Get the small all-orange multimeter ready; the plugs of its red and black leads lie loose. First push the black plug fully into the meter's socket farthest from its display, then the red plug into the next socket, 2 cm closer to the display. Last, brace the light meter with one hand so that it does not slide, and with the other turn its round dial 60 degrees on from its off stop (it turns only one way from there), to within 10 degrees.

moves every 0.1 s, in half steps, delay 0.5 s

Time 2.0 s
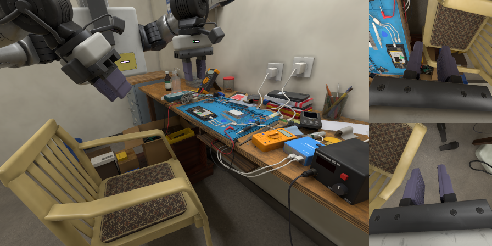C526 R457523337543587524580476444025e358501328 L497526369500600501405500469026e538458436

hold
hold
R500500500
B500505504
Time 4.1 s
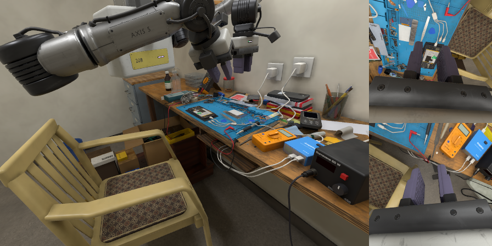C526 R519524367543584534584477451025e421503338 L544529404500600500415500448026e570459478

hold
R502514500502506498500 L498514498
R504530500506512499500 L497532494
R504552502510520499500 L491558489
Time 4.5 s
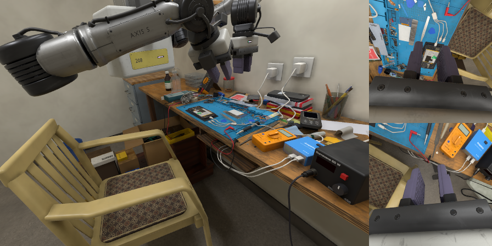C526 R520524368543584534584476451025e421503338 L544529405500600500415500448026e570459479

R508568503515526496500 L489574487
R510578503517530496500 L490584485e498542466
R510580503517532496500 L490584483e494542463
R510580503515532496500 L488578481e492542463
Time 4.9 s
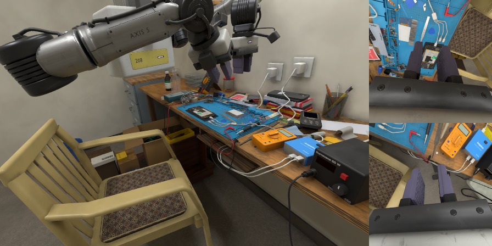C526 R520525368544583534583476450025e421504338 L544530405500600500415500448026e571460478

R508578503515532494500 L486570478e491542467
R508576503515532494500 L484560476e488538465
R508574503515530496500 L484554476e486538464
R508558501512522497500 L488540481e489528475
